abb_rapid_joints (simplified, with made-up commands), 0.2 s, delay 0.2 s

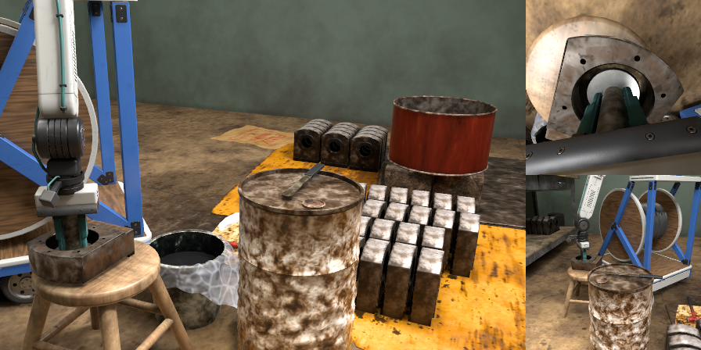R joints 102 95 66 0 20 0, 112 -627 332, 0 0 -100, -98 20 0, 30. Camera 68 -1653 807, 39 86 -32, 91 -41 2
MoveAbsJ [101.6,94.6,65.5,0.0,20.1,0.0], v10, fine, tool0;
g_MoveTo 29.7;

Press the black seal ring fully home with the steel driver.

MoveAbsJ [101.7,94.2,66.1,0.0,19.9,0.0], v20, fine, tool0;
g_MoveTo 19.6;
